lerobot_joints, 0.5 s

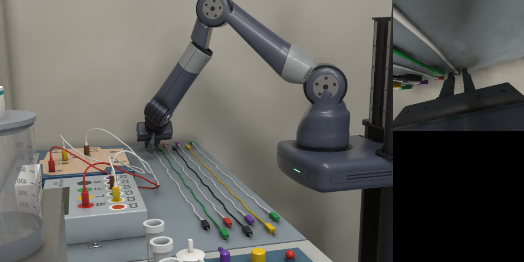R joints 25 60 84 -83 46 -48, 489 -377 875, 0 -79 -62, 100 0 0, 21. Torso joints 540. Base. Camera 718 1205 1237, -23 -95 -20, -97 24 -2
{"j1.pos": 25.2, "j2.pos": 60.0, "j3.pos": 84.0, "j4.pos": -82.6, "j5.pos": 46.1, "j6.pos": -47.6, "grip.pos": 19, "t1.pos": 539.8, "forward.pos": 0.0, "left.pos": 0.0, "turn_left.pos": 0.0}

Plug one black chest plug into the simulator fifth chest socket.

{"j1.pos": 25.1, "j2.pos": 60.1, "j3.pos": 84.0, "j4.pos": -82.6, "j5.pos": 46.1, "j6.pos": -47.6, "grip.pos": 0, "t1.pos": 539.7, "forward.pos": 0.0, "left.pos": 0.0, "turn_left.pos": 0.0}
